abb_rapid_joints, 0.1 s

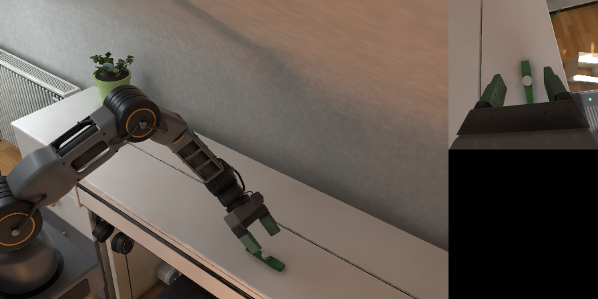R joints 17 58 89 -79 50 -42, 533 -293 848, -1 -79 -61, -100 1 0, 70. Torso joints 526. Camera -235 -812 1761, 63 53 -57, 64 -76 0
MoveAbsJ [16.9,57.7,89.5,-79.3,50.4,-42.5], vmax, fine, tool0;
g_MoveTo 70.0;
Set_torso [525.6];

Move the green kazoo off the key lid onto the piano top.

MoveAbsJ [18.8,60.8,87.6,-82.1,49.0,-41.1], vmax, fine, tool0;
g_MoveTo 61.0;
